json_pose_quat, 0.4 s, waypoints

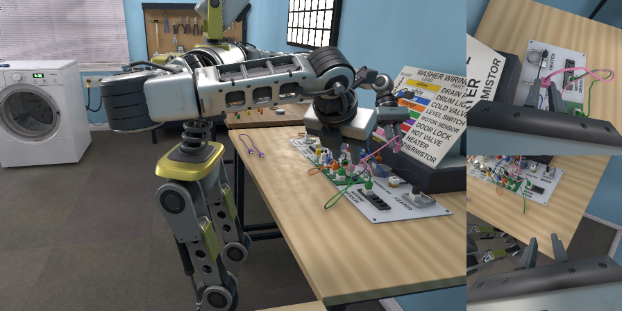R 415 -321 274, 25 52 -81, 90 -44 0, 28. L 606 137 151, 24 -55 -80, -90 -43 2, 17. Base. Camera 351 -935 515, -24 89 -39, 97 26 0
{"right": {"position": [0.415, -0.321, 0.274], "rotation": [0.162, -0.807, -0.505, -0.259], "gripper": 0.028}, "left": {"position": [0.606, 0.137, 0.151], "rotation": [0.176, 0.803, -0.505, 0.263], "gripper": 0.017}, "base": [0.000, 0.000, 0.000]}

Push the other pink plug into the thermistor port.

{"right": {"position": [0.415, -0.320, 0.275]}, "left": {"position": [0.616, 0.133, 0.072], "rotation": [0.192, 0.789, -0.499, 0.303], "gripper": 0.000}}
